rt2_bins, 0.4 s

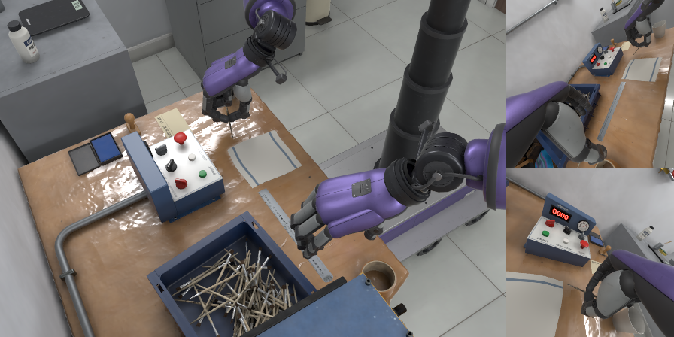R 643 -188 47, 2 1 -100, 89 -45 1, 0, tips 29 70 196, 32 92 198, 11 78 113, -18 74 100, -38 72 91. L 631 360 157, 0 0 -100, -82 57 0, 112, tips 26 -13 218, 37 -151 219, 7 -151 219, -22 -152 213, -48 -156 191. Camera 1043 774 1129, -27 -55 -79, -87 50 -5

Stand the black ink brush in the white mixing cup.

0 126 124 173 147 125 132 255 128 128 128 128 128 128 128 128 128 128 128 128 128 128 128 128 128 128 128 128 128 85 128 128 128 128 128 128 128 128 128 128 128 128 128 128 128
